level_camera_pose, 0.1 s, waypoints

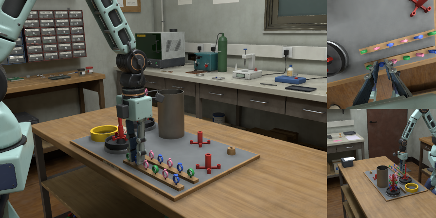R -91 378 885, 0 100 0, 66 0 -75, 22. Base. Camera 429, -1 26 97, 100 3 0
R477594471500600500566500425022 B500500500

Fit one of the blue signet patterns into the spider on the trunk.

R477591472500600500566500425021 B499500500
